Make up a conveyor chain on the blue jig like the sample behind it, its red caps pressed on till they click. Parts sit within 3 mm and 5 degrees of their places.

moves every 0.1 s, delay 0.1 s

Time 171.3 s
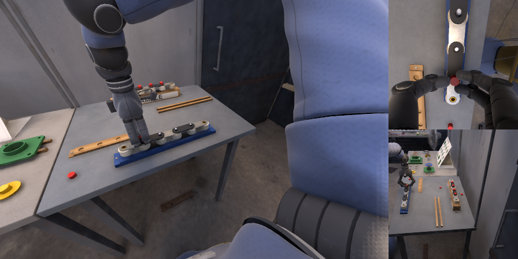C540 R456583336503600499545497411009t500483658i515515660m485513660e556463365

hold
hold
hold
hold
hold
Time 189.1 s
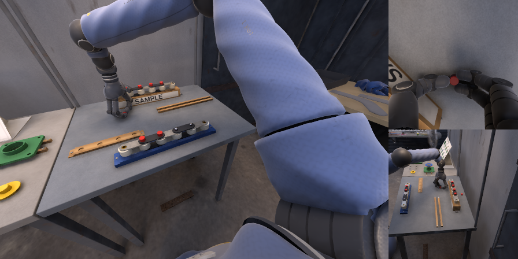C540 R409599399500600500478500403010t500482659i515515661m485513660e515485375

Rt500501499i500498499m500500499
Rt500504499i500496499m500500499
Rt500505498m500499498
Rt500503499
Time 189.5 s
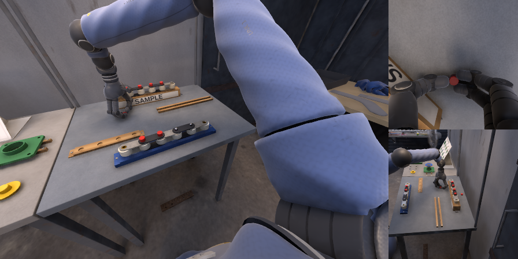C540 R409599399500600500478500403009t500481658i515515660m485511660e515485375

Rm500498499
hold
Rt500503499
Ri500497499
R499496499e499498499
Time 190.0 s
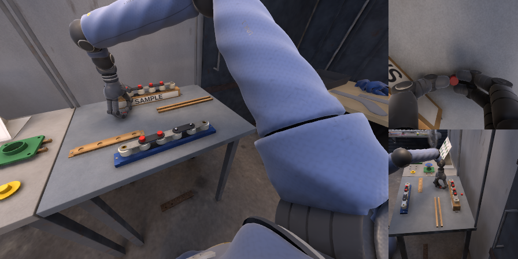C540 R409599399500600500478500403009t500482658i515514660m485511659e515485375

R501493498e500495497
R507488493501498500500
R516484487501496500500i500496498m500498499
R527482479500493500500t500504498
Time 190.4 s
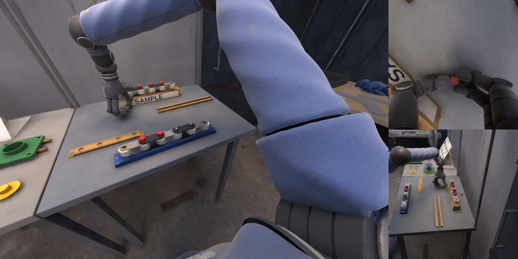C540 R412596398500600501480501402008t500482658i515515660m485511659e517482374

R535482472500490500500
R539484469500488500500
R540484468499488500500i500495498e541484495
R541485468499488499500
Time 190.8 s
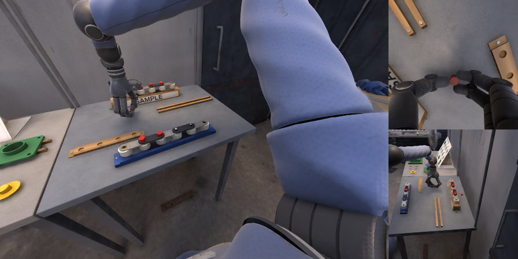C540 R427589386499600501495501400008t500483658i515514660m485511659e533475373

R541485468500488499500
R541487468499488499500
R542488467499487499500e541490492
R543488467499487499500e541490490
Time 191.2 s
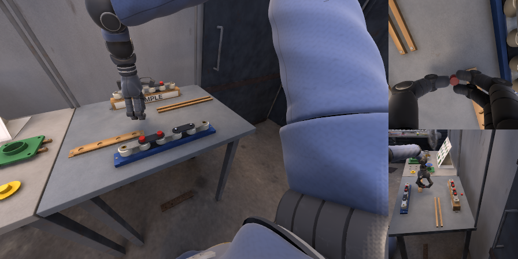C540 R445583372499600501513501401008t500482658i515514660m485511659e552469370

R542489467499488499500e541493491
R542491467499488499500e541496491
R542493467499488499500e541497490
R539495469500488499500
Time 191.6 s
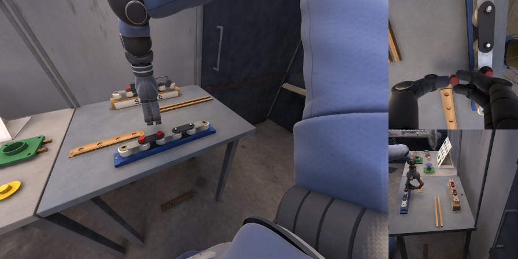C540 R464579359499600501531501405008t500482658i515514660m485511659e570465365

R534498472500489499500
R525501479499492499500
R517502486499495499500
R508502493
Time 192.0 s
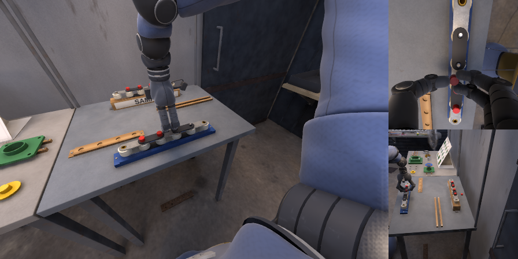C540 R477579349499600501544502410008t500482658i515514660m485511659e584465362

R502500497
R499499499499500499500
hold
R500499499
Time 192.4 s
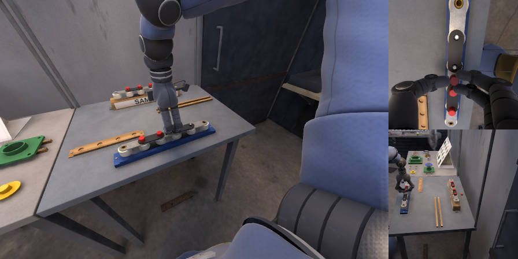C540 R479579348500600500545500411008t500482658i515514660m485511659e586466362

R504499500500500499500
R508499502500500497500e503498498
R509500504500500496500e501498498
R508502504500500496500e501500500
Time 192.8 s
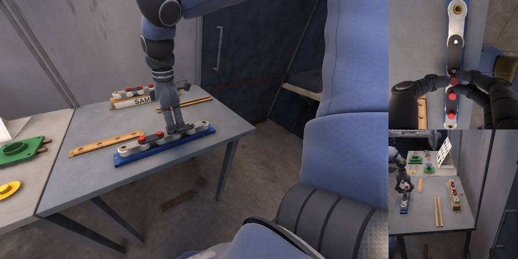C540 R481579349502600500545499411008t500482658i515514660m485511659e586465362

R506504502e501502502
R503505500t500503499i500495497m500498500e501503504
R501506499e500504504
R500506499
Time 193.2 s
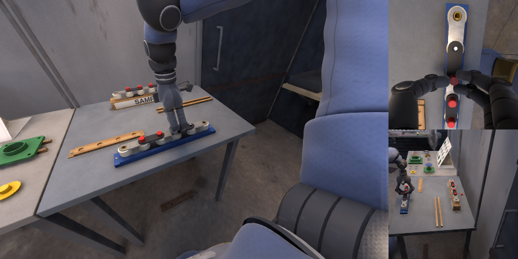C540 R484582350505600499545497411008t500482658i515514660m485511660e586466362

R499503499
hold
hold
Rt500503499i500496498m500499500
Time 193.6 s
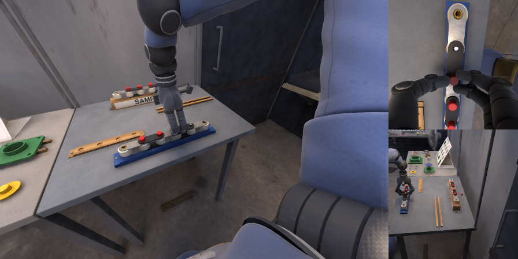C540 R484583350505600500545497411008t500482658i515514660m485511660e585466363

Rt500501500i500499500
Rt500499500i500501500m500501500
Rt500498500i500502500m500502500
Rt500496500i500503500m500504500
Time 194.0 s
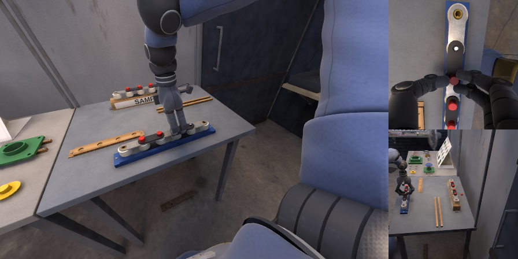C540 R484583350505600500545497411010t500481659i515515661m485511660e585466363

Rt500495500i500504500m500505500
Rt500495500i500506500m500511500
Rt500498500m500508500
hold
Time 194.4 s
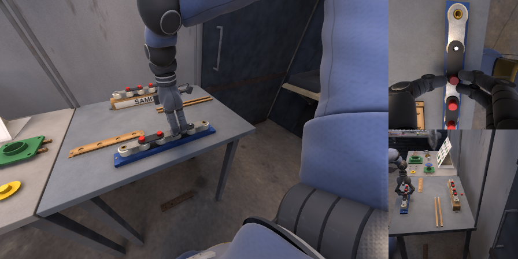C540 R484583350505600500545497411021t500476659i515520660m485518660e585466363

Rt500501500i500501500
R500498499
R500494499
R500489498500500501500
R503488492500500503500
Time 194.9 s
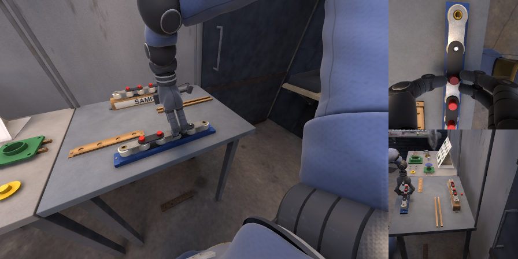C540 R484582350505600500545497411023t500477659i515522660m485522660e586466362

R506491487500500503500
R506497487501500503500
R504503490
R502508494
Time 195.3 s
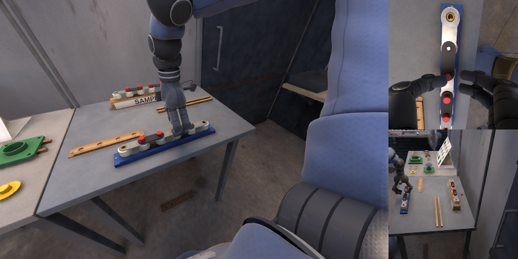C540 R486579346501600500545500411023t500477659i515522660m485522660e592467361

R500512497e501506506
R500515498e499507507
R500517498t500498504e498509509
R501516498t500497506e498509508
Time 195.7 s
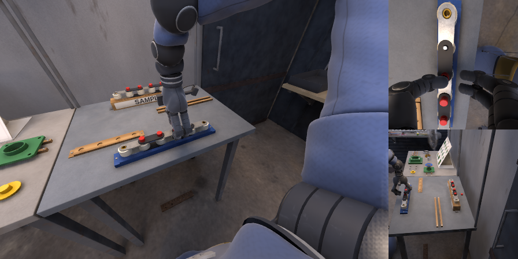C540 R486582346499600501545502411020t500479654i515522660m485522660e592468362

R501513497t500496509e499508508
R502504496t500495511e501504503
R502494496t500494512e504500499
R501489497t500494511e505498497
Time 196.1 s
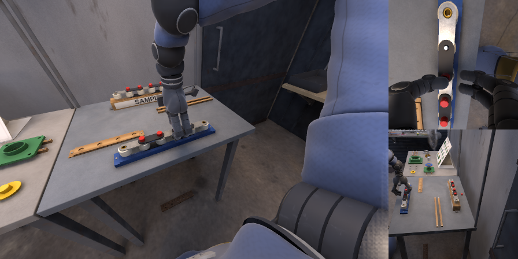C540 R486582346499600502545502411020t500479653i515522660m485522660e592467361

R500487499e505497496
R499490499e504498498
R499495498t500502497e503500500
Rt500503495e503501501
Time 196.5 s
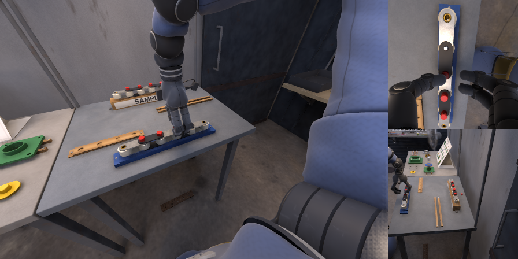C540 R486577345500600500545500411026t500474664i515522660m485522660e594466359

Rt500503495
R499498500
R496497506500502500500
R491495513500506500500
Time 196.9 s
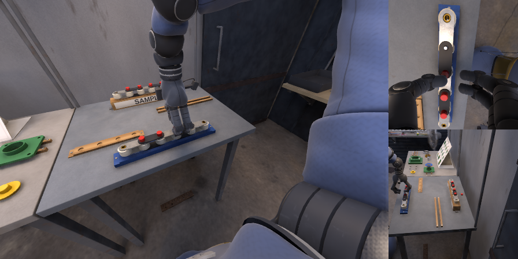C540 R486577345500600500545500411023t500477659i515522660m485522660e593465359

R484493523500510501500
R478491531500512501500e487500506
R475489539500515500500e481498506
R473488543500517500500e478499507
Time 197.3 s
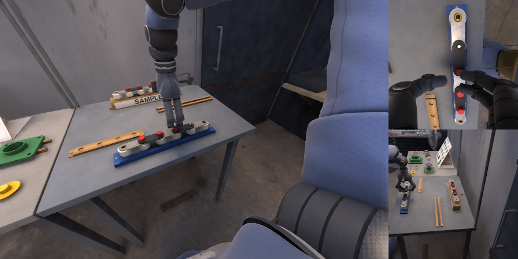C540 R480575355499600499533500406023t500477659i515522660m485522660e589466361

R471489545501518501500e476501509
R471490545501518501500e475502509
R472491545501518501500e473502508
R472492545501518501500
